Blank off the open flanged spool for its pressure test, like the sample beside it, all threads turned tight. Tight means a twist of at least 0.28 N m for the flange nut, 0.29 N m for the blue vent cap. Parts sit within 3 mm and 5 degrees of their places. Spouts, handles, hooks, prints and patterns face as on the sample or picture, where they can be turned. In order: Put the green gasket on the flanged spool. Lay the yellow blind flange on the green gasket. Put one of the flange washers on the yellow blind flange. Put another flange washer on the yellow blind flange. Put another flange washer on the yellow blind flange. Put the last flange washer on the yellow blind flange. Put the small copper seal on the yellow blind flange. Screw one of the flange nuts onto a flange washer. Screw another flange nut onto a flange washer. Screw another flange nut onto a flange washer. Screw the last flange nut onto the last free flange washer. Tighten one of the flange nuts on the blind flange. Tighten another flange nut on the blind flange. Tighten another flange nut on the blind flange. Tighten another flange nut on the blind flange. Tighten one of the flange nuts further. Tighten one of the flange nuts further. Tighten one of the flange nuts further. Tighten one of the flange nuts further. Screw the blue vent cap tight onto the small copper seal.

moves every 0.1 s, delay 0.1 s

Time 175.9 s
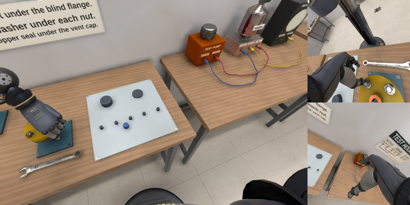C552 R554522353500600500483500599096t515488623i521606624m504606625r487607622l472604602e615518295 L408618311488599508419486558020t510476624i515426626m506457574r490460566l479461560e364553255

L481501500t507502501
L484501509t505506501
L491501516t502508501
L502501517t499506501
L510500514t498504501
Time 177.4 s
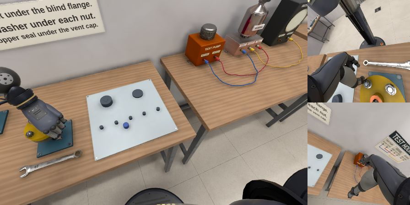C552 R554522353500600500483500599096t515488623i521606624m504606625r487607622l472604602e616518295 L409619312488599508419486557019t515476624i515426626m506457574r490460566l479461560e365553256

L489499491t503504500
L485500494
L483501501t500507501
R499500501 L487501510
L494500515t497503501
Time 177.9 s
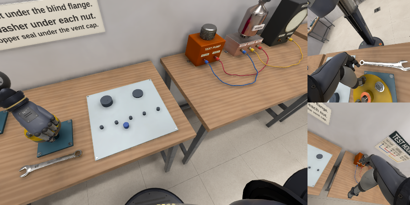C552 R554522353500600500483500599096t515488623i521606624m504606625r487607622l472604602e616518295 L403619311489599508419486557023t518479624i515426626m506457574r490460566l479461560e364553252

L503500515t498500500e504496514
L510500513t498499500e505496516
L514499506t498498500e503499509
L516499498
L513500490t499496499
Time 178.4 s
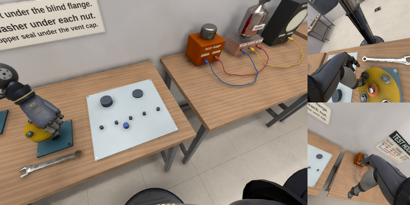C552 R554522353500600500483500599096t515488623i521606624m504606625r487607622l472604602e616518295 L406619316488599508419486557026t514482625i515426626m506457574r490460566l479461560e366552259

L507500484t500496499
L498500483t503495499
L490500485t505495500
L484501492
L481501500t506503501
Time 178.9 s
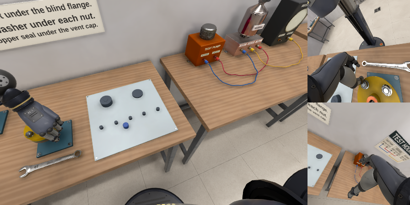C552 R554522353500600500483500599096t515488623i521606624m504606625r487607622l472604602e615518295 L406619310489599508419486558017t513474623i515426626m506457574r490460566l479461560e364553254

L484501509t504506501
L491501516t502508501
L502500517t499507501
L510499514
L515499506t497502500
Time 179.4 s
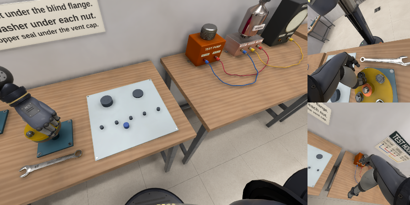C552 R554522353500600500483500599096t515488623i521606624m504606625r487607622l472604602e616518295 L403619315489599508419486557025t519482625i515426626m506457574r490460566l479461560e365553256

L516500498t497500500
L512500490t497497500
L507500484t499495500
L498500483
L490500484t505493500
